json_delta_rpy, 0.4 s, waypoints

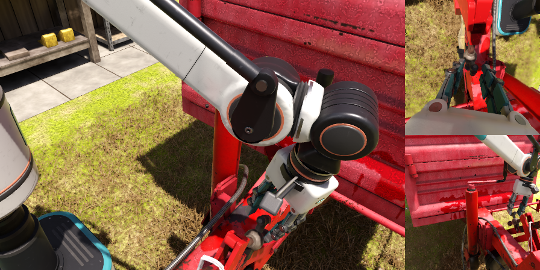R 306 -716 875, 1 24 -97, 29 93 24, 45. Camera -28 -840 1329, 59 51 -63, 66 -75 2

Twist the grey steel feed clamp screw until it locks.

{"arm": {"position": {"x": 1.5, "y": 1.3, "z": -12.0}, "rotation": {"roll": 7.0, "pitch": 5.6, "yaw": 1.7}, "grip": 0.31}}
